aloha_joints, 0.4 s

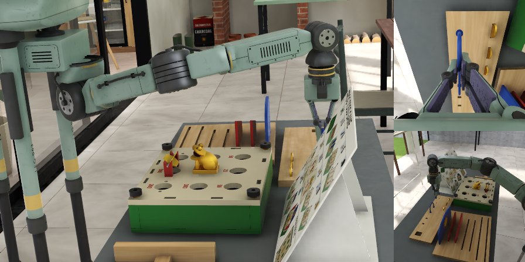R joints 36 106 -92 61 -75 96 115, 864 -50 106, 0 0 -100, -100 -1 0, 5. Torso joints 564. Base. Camera 876 -1640 611, -20 94 -29, 98 18 -7
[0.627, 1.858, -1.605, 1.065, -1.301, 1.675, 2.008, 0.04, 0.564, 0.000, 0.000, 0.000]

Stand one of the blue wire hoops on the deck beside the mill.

[0.833, 1.903, -1.547, 1.301, -1.255, 1.675, 2.050, 0.00, 0.564, 0.000, 0.000, 0.000]
